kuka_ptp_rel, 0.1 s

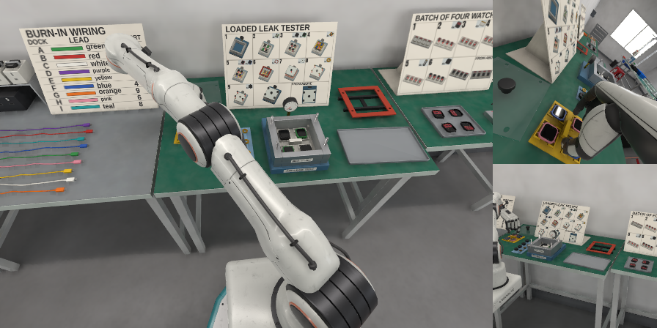R joints -34 62 36 -79 135 78, 683 280 57, -1 0 -100, -11 -99 0, 39, tips 22 24 177, 22 107 178, 9 62 105, -14 57 94, -30 55 85. Torso joints 416. Base. Head -6 54. Camera 15 151 673, 58 -6 -81, -10 -99 0

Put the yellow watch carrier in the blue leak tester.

GRIP(32.4)
SET_thumb({thumb_x 0.0, thumb_y 3.6, thumb_z 0.0})
SET_index({index_x 0.0, index_y -1.2, index_z 0.0})
SET_little({little_x -0.4, little_y 1.1, little_z -0.6})
